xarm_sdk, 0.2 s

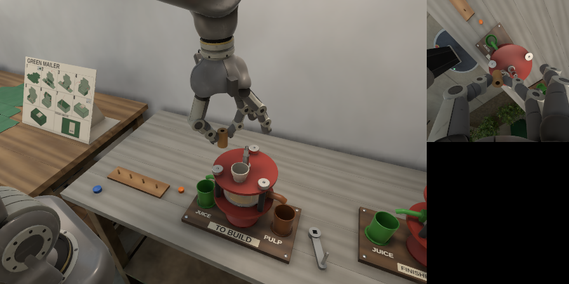R 461 -123 328, 5 -2 -100, 89 -45 5, 17, tips 0 -22 175, 30 95 176, 0 18 177, -30 95 176. Base. Camera 96 -404 658, 60 51 -61, 63 -78 -3
arm.set_servo_cartesian([461.0, -122.7, 327.6, 177.0, -0.4, 62.9])
arm.set_gripper_position(96)
arm.move_thumb(0.0, -22.3, 175.2)
arm.move_index(30.3, 94.7, 176.1)
arm.move_middle(0.0, 18.2, 177.3)
arm.move_ring(-30.3, 95.1, 175.9)
base.move(0.0, 0.0, 0.0)

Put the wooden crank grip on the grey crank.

arm.set_servo_cartesian([472.2, -184.2, 325.6, 176.8, 0.1, 62.9])
arm.set_gripper_position(13)
arm.move_thumb(0.0, -9.9, 170.5)
arm.move_index(30.3, 94.6, 176.2)
arm.move_middle(0.0, -1.5, 169.5)
arm.move_ring(-30.3, 94.9, 176.0)
base.move(0.1, 0.0, 0.0)
